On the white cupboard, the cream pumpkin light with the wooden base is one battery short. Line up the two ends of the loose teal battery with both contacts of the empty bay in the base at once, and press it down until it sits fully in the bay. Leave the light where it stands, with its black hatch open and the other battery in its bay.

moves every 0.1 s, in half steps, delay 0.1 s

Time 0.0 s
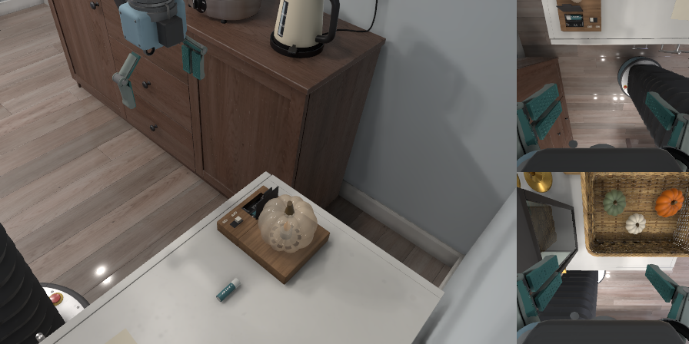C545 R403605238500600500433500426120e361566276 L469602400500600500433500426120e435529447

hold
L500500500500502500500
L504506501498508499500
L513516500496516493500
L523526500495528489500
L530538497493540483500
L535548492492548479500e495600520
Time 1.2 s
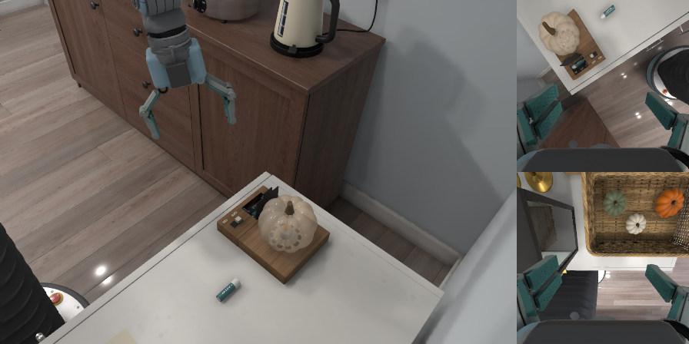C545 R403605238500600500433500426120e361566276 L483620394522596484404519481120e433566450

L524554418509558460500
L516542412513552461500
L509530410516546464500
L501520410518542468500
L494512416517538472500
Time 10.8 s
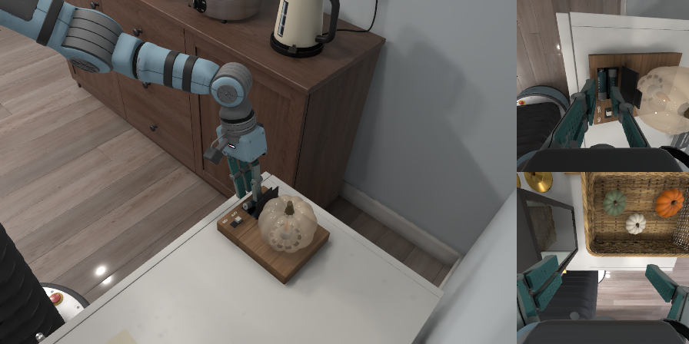C545 R403605238500600500433500426120e361566276 L508658396518597485570477433023e439590414

L490494495549560483500
L489494491556570486500
L487494485560574491500
L488494481562576497500
L489498478561576503500
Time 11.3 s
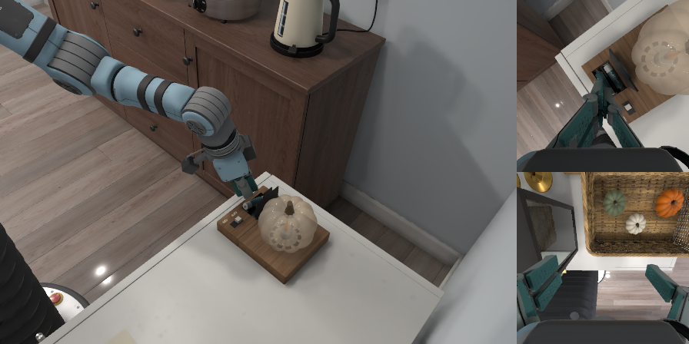C545 R403605238500600500433500426120e361566276 L505656392532593520510518402000e432599406

L491500478559574510500
L494502481555570515500
L497504484545562518500
L501506489532550518500
L503506495520536513500
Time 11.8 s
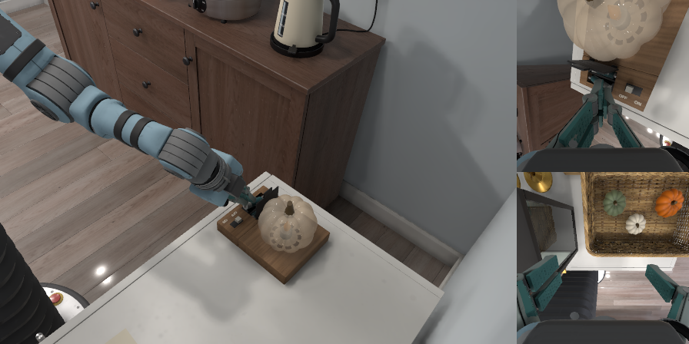C545 R403605237500600500433500426120e361566276 L504656388538584537455552428000e429602396

L502508501510520507500
L504510505
L506512505
L506510505
L504508505
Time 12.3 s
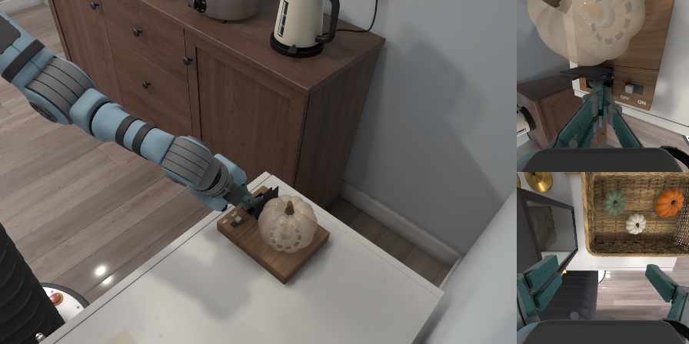C545 R403605238500600500433500426120e361566276 L505659389539584538444555438000e429601394

L504510505
L503510503
L504510505
L506514507
L507518508
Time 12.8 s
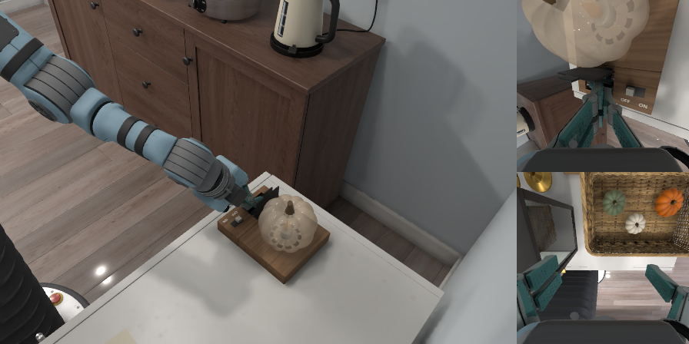C545 R403605237500600500433500426120e361566276 L506660389540583538444555438000e430600393

L507522508
L509526510
L510528512
L511518509
R502500501
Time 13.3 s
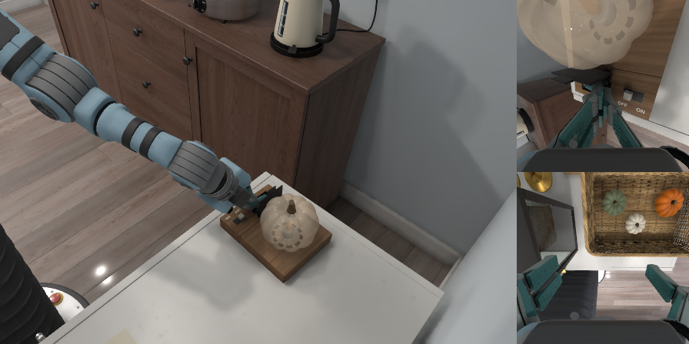C545 R403605238500600500433500426120e361566276 L507663391540583538444555438000e432598392

hold
hold
hold
L498502499
L494488495
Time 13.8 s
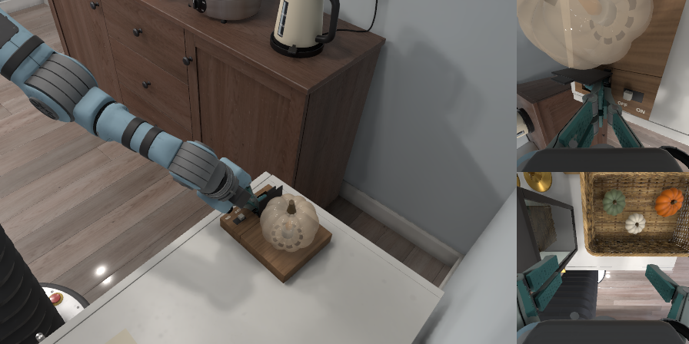C545 R403605238500600500433500426120e361566276 L507662391539583538444555438000e432599392

L501484498498504501500
L507488504500506500500
L514496511500508500500
L517502516500508500500
L514510513
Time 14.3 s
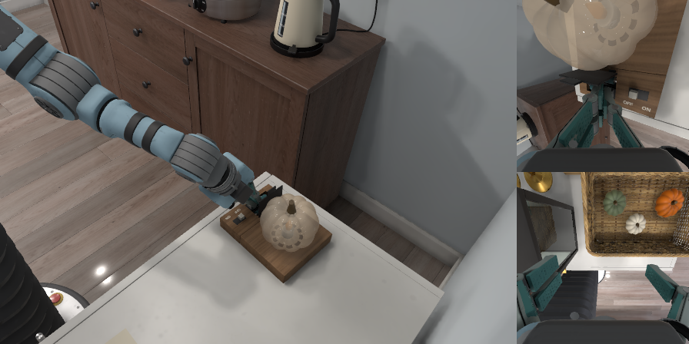C545 R403605238500600500433500426120e361566276 L509661392541584536441555441000e432599394

L509518508
L506520505
L503516503
L493516498
L486514494
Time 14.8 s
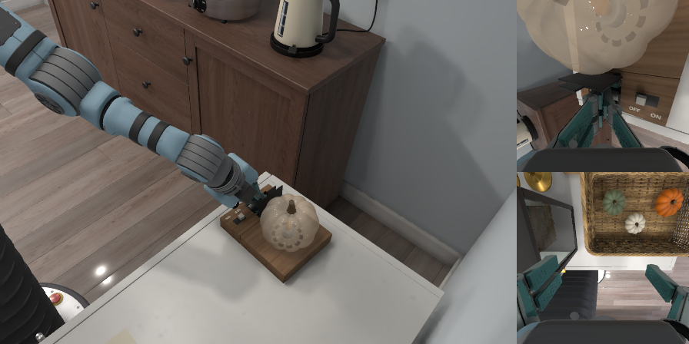C545 R402605237500600500433500426120e361566276 L510663393542583536441556442000e434597393

L488508493
L490498495
L488478495
L483460492
L484468494
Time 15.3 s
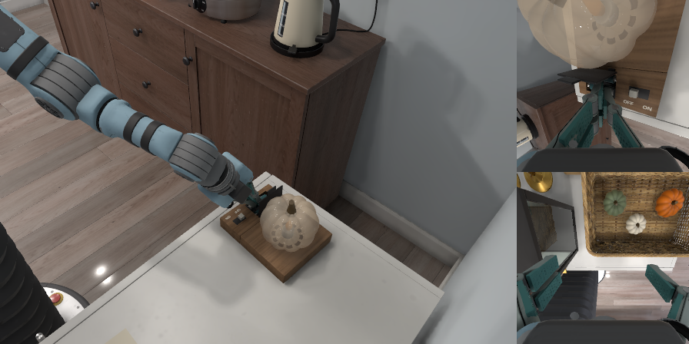C545 R404605238500600500433500426120e361566276 L508660392542584536440555441000e431600396

hold
hold
hold
L494486502493502498540
L485470500483506492540
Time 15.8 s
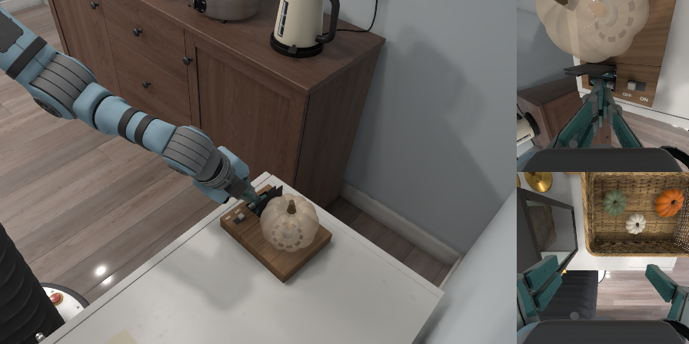C545 R404605237500600500433500426120e361566276 L506656391542584534440554441001e429602400

L473458502476508488540
L463450502471508488540
L457450504469510488536
L455454503469510488500
L457462502472510489500
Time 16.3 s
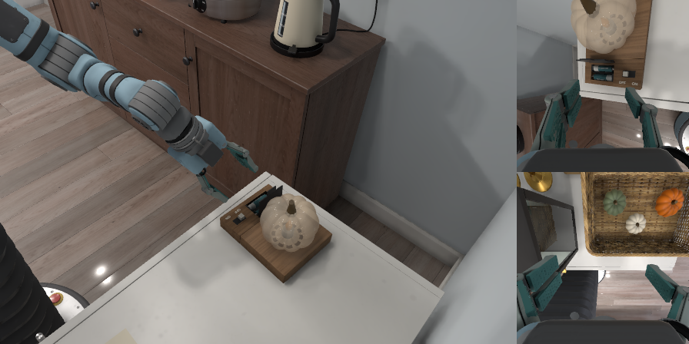C545 R403605238500600500433500426120e361566276 L496644392555583509442545433070e421603427

L463472501477508494500
L471478500482506497500
L479486500489504497500
L487494500
L496498499498502501500
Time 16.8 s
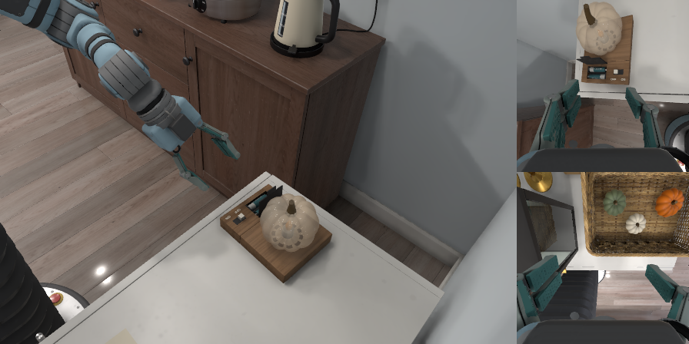C545 R403605238500600500433500426120e361566276 L490639392559581495441539430070e419595442

hold
hold
hold
hold
hold
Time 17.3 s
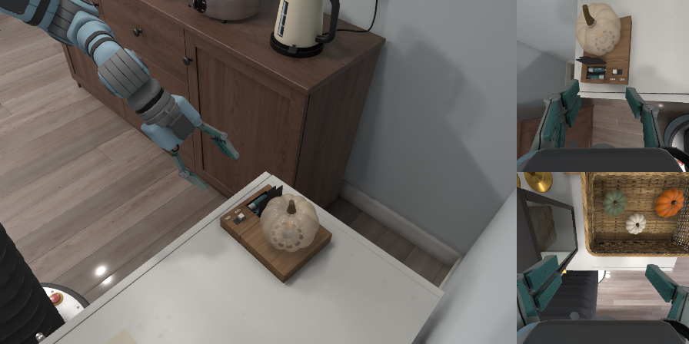C545 R403605238500600500433500426120e361566276 L490639392559581494440539430070e419594443

hold
hold
hold
hold
hold
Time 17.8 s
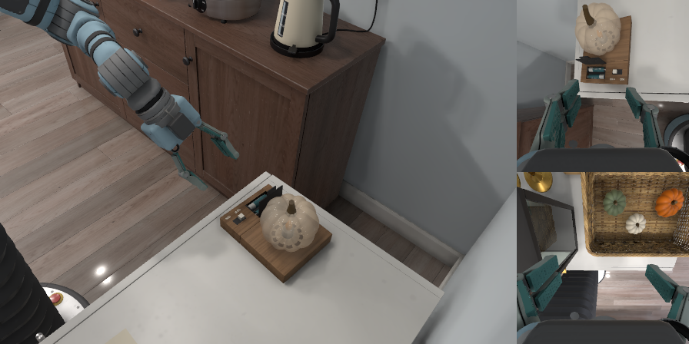C545 R403605238500600500433500426120e361566276 L489638392559581494440539430070e419594443

done
